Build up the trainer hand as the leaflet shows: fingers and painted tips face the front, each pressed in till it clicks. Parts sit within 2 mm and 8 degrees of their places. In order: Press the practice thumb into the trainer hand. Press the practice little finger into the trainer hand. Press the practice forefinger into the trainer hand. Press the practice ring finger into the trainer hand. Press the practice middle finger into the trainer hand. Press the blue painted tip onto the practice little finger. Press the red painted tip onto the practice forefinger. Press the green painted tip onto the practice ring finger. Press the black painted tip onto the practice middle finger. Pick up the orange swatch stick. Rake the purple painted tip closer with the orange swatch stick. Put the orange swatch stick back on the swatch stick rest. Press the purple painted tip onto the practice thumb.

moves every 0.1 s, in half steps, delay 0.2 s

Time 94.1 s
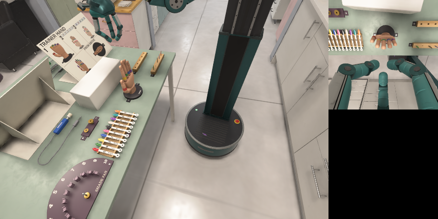C552 R441587417505600497572498569018t500483652i515509652m485509652e508561435

R524546559502480504500t500504499i495497498m505497498
R529558571500478504500t500498501i503502502m496502502
R533564575502478502500t500498501
R533566577502476502500
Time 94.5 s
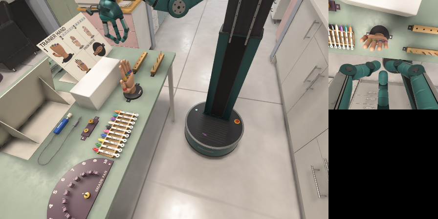C552 R445595427503600499563499578010t500486651i511506650m489506651e511568441

R533566577502476504500
R533566577502474504500
R535566575504472504500
R533568575504472504500
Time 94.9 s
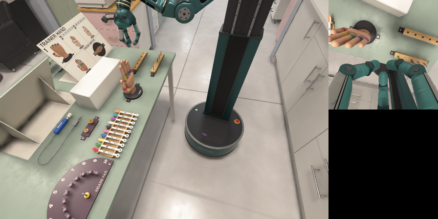C552 R452610444500600501547499588017t500483652i514508652m486508652e519578450

R531568577504472504500
R529568577504470504500
R529568577504470504500
R531566577502470502500
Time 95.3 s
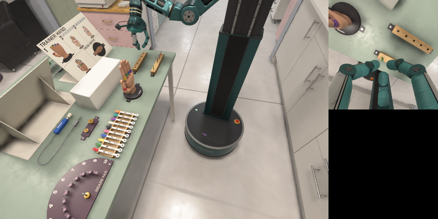C552 R459625461496600503527498596017t500483652i514508652m485508652e527585458

R537566576502470502500
R545566570504472502500
R554564562504472502500
R556560554502472502500
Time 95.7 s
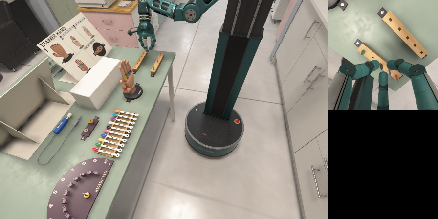C552 R467640478493600503505497600017t500483652i514508652m485508652e531587466

R554556546502472500500
R543548534502476500500
R529540521500480500500
R514532509
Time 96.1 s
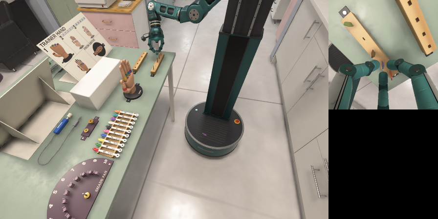C552 R479653489492600503484496599017t500483652i514508652m485508652e537589471

R504522502502496500500
R500510500
hold
R500500500
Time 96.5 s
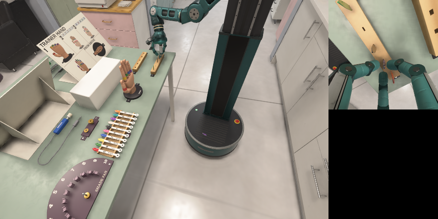C552 R482660491491600502476496597017t500483652i514508652m485508652e538589472

hold
Rt500502500i498499500m502499500
Rt500505500i496498500m504497500
hold
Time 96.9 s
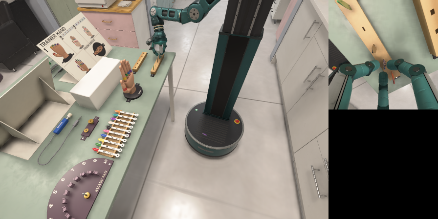C552 R482660491491600503476495597017t500483652i514508652m485508652e538589472

Rt500505500i496498500m505497500
Rt500505500i496498500m505497500
Ri496498500m505497500
Rt500505500i496498500m505497500
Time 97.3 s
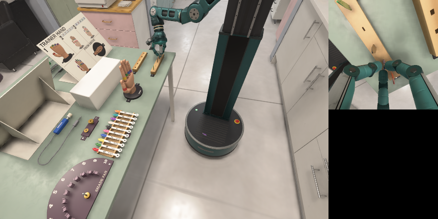C552 R482660491491600503477495597007t500489652i510506652m490506653e538589472

Rt500504500i498499500
Rt500504498i494497497m506496496
Rt500508495i488493492m511494492
R500498500t500511493i484491489m515492489
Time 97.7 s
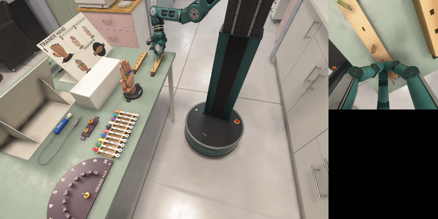C552 R482660491491600503477495597000t500493653i508505653m494504654e538589472

R500488500t500510494i486492490m513493491
R496478498500504500500
R482466489500512500500
R467456477500518502500
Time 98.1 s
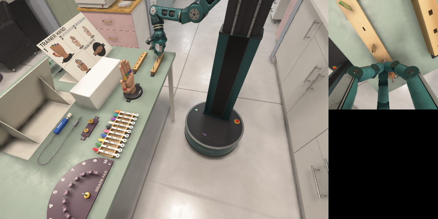C552 R482658491491600503477495597000t500494652i507504652m495503652e538589472

R456448456500520502500
R451444436500518502500
R451444424500512502500
R455446418500508500500
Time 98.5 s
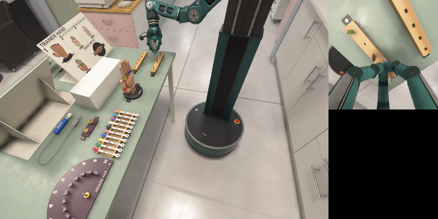C552 R473646482491599504492495600000t500494652i508504652m495503652e535589467

R457446416500502500500i485491490m513493491
R459446416498496500500m513493491
R459448416498492500500m513493491
R457448416500490498500t500510494m513493491
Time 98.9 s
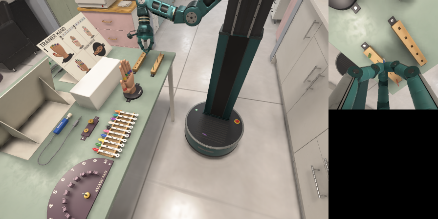C552 R463634464491599504493495600000t500494652i507504652m495503652e529587459

R459446416500488498500
R459446416498488500500
R463446418498488500500
R467448423498488500500
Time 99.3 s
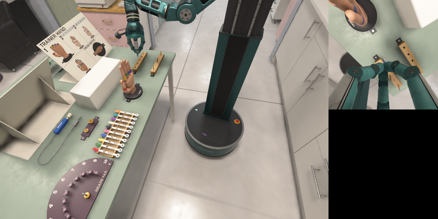C552 R454624448492600504486495599000t500494651i507504652m495503652e522581453

R471458431500490500500m513494491
R476472443500492500500m513494491
R484486459m513494491
R489494474m513494492
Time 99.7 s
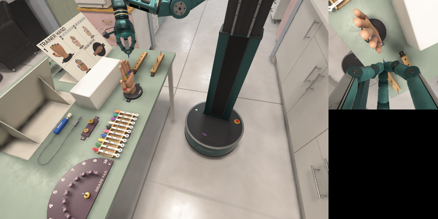C552 R447614431492600503478495597000t500494651i507504652m495503652e513571445

R495498486m513494492
Rm513494492
Rm514494492
R500498502500498500500i485491490m514494492
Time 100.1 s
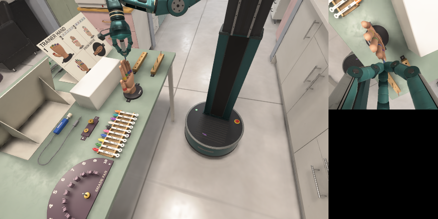C552 R445613426492600503477496597000t500494651i507504652m495503652e511567442

Rm514494492
R500500500i485491490m514494492
R502502500i485491490m514494492
R510502500i485491490m514494492
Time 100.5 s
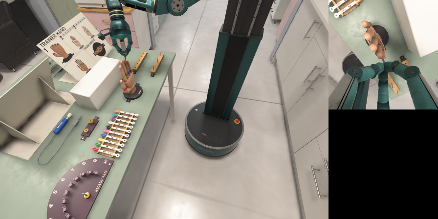C552 R445613426492600502476496597000t500494651i507504652m495503652e511566442

R518504503t501509494i485491490m514495491
R514510503t501509494i485491490m514495491
R504514502t501510495i485491490m514495492
R500516500t501510495i485491490m513495492
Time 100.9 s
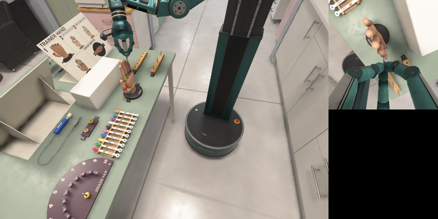C552 R447614427492600502476496597000t500494651i507504652m495503652e512569442

R498518500t501510495i485491490m513495492
R498516500i485491490m514495492
R498512500t501510495i485491490m514495492
R500510500t501510495i485491490m514495492
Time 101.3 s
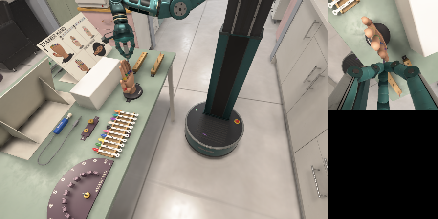C552 R447617427492600503476496597000t500494651i507504652m495503652e513570442

R500508500i485491490m514495492
R500506500t501510494m514495491
R500506500500500502500t501510494m514495491
R498508500502500506500t501510494i484490489m515495491
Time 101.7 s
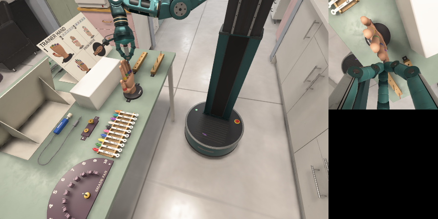C552 R447619427492600502476496597000t500494652i507504652m495503652e513571442

R496510500502500510500t501512493i482489487m516494490
R498514500504500512500t501513492i480488485m518493488
R500516502505500514500t501513492i480488485m518493488
R500518500505500514500t501513493i480488486m518493489
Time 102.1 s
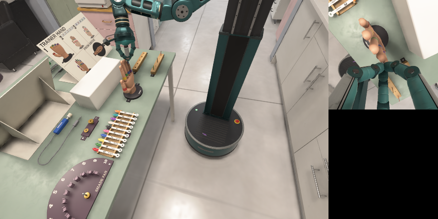C552 R447620427486599503477494597000t500494651i508504652m495503651e515573442

R500520500504500510500t501513492m518493489
R498518500502500506500t501513493m518493489
Rt501513492m518494489
Rt501513492m518494488
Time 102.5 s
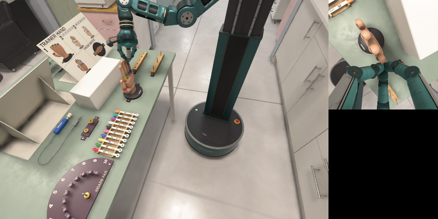C552 R447621427477597506477488597000t500494651i508504652m495503651e519579441

Rt501513492m518494488
Rt501513493m518494489
Rt501513492i480488485m518494489
R498504500t501513492i480488485m518494489
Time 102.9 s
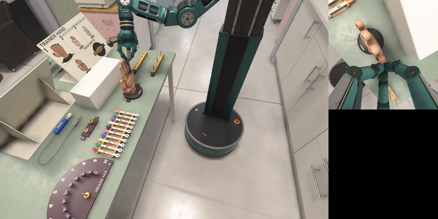C552 R446622427476597506477488597000t500494651i508504652m495503651e520580441

R498500500t501513492i480487485m518494489
R498498500t501513492m518494489
R498496500t501512493m518494490
Rt501512493m518495490
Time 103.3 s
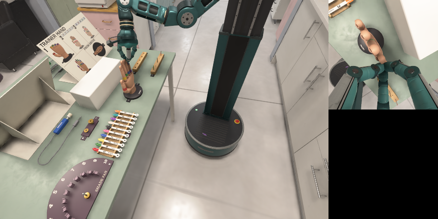C552 R446621427477597506477488597000t500494651i508504652m495503651e520580441

Rt501508496i485491490m511498495
Rt501509495i483489488m513497493
Rt501511494i480488485m516496491
Rt501513492i478487483m518495489
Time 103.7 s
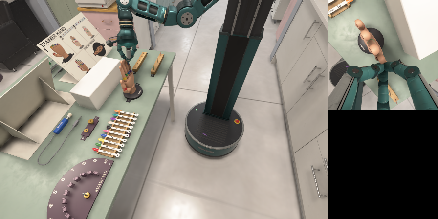C552 R446621427477597506477488597000t500494651i508504652m495503652e520580441

Rt501507497i488493493m509497495
R500500502t500499500i500500501m500500501
Ri501501500m499501500
R500502500t500498500m498501500
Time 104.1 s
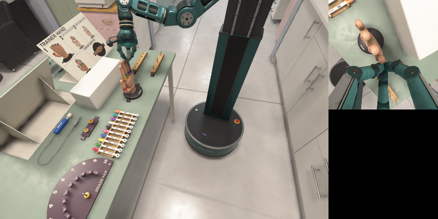C552 R446621427477597506477488597000t500493652i508505653m495503652e520580441

Rt500498500i501501499
Rt500497500i502501499m498501500
R500494500t500492500i506503499m492505500
R502482500500502500500i505503500m491505500
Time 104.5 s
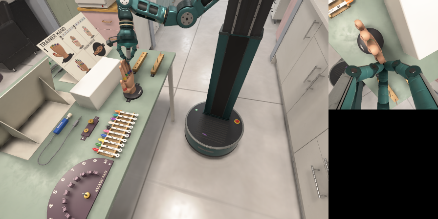C552 R446621427476597506478488597003t500491652i510506653m493504652e520580441

R506476506500504500500t500495501i503502501m493504501
R511476516500504500500m497502501
R521484535500506500500
R530498555500510500500m501500500
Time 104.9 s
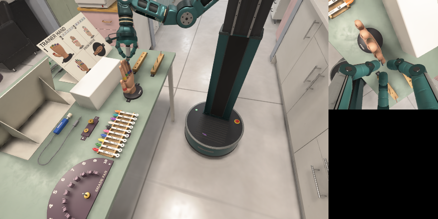C552 R447617428476597507479488597017t500484652i515509652m485509652e520580441

R533516571500512496500
R533530583498514494500
R531540587496514492500
R529548587496512490500
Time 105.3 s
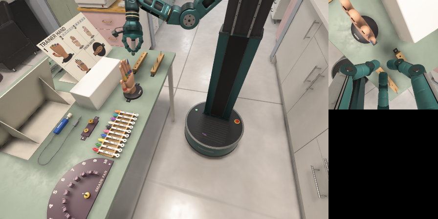C552 R453618441478597508487489598017t500484653i515508653m485509653e524584447

R527550585496510488500
R529552583497510486500
R531552583496508488500
R531550583494504488500
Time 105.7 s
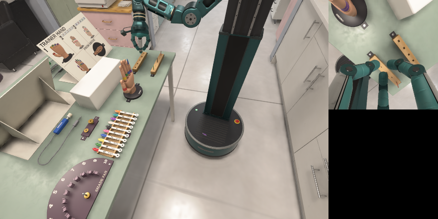C552 R461630462488599506496493600017t500484653i515508653m485508652e529587458

R535546585494500490500
R537544586496496492500
R541542584498492494500
R543542582500490498500
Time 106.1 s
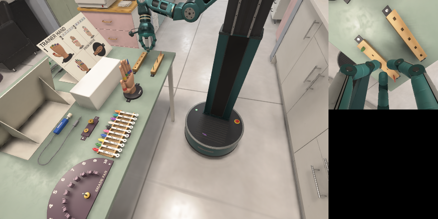C552 R468640479495600502496497600017t500484653i515508653m485508652e530585466

R545542574502486500500
R548542562502482504500
R544542546502482506500
R537542526502484506500
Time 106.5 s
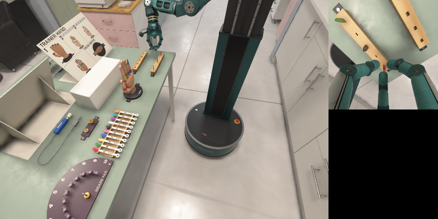C552 R478649496496600502487498599017t500484653i515508653m485508652e532582476

R522534511502488504500
R510526502502494502500
R502518500
hold
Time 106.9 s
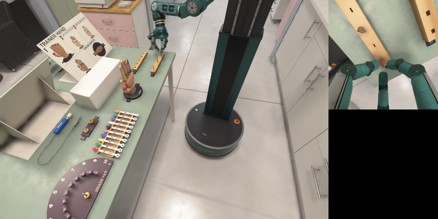C552 R484658501492600502477497597017t500484653i515508653m485508652e536585479

hold
hold
hold
Rt500505500i495497500m504498500
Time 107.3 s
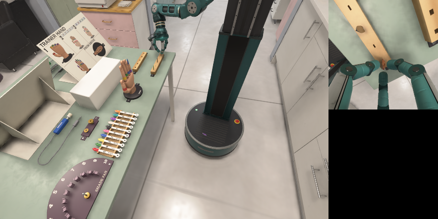C552 R484659501492600502476496597017t500484653i515508653m485508652e536584479

hold
Rt500505500i495497500m504497500
Rt500505500i494497500m505497500
Rt500505500i495497500m505497500
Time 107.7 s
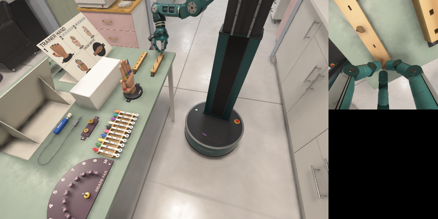C552 R484659501492600502476496597008t500488653i510506653m489507653e536585479

Rt500505500i495497499m505497500
R500494500t500501500i498499499m505497500
R498484500t500507496i490494494m508495495
R490474494500504496500t500513492i483490488m515491489
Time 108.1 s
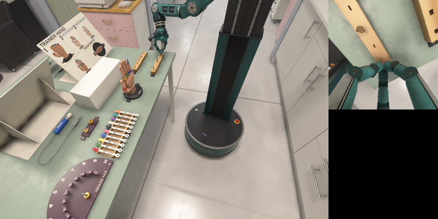C552 R484659501492600502476496597001t500491654i508504654m492505654e536585479

R479466485498508490500m514492489
R465462469497510486500
R456458446495512486500t500510494m513493491
R455458428495512486500
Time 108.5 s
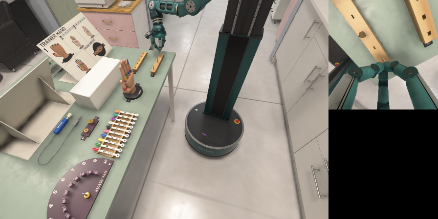C552 R480652497498600501481499598000t500493652i507504653m494504652e531581478

R457460416496510488500
R461462412496508490500
R464464410496506494500
R466464411498504496500
